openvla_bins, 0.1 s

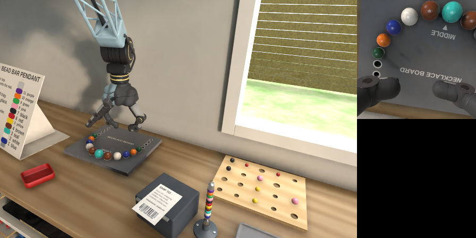R -201 34 795, -5 89 45, -97 -16 21, 38, tips 0 -32 158, 30 121 160, 0 30 160, -30 122 159. Camera 480, 3 -90 -44

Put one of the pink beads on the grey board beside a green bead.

145 130 122 128 128 128 64 128 128 128 128 129 127 128 128 128 128 128 128
